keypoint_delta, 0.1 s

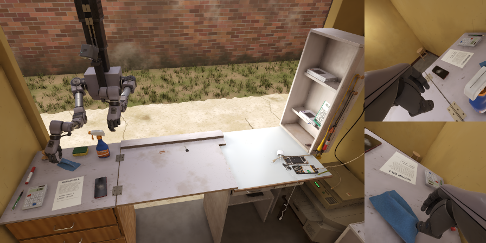R -816 1013 1022, -3 100 0, -12 0 -99, 24, tips 15 27 124, 22 66 125, 5 66 125, -11 40 66, -27 38 60. L -431 803 1091, 0 100 0, -1 0 100, 26, tips 15 -26 125, 22 -67 126, 5 -67 125, -11 -40 66, -27 -37 59. Base. Camera 1086, 0 57 82, 100 0 0

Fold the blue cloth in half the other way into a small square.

R503510488500500505499500496t500500500i500500500m500500500r500500500l500501500 L500500500500500504500500495t499499500i500500500m500500500r500500499l500500500 B500500500
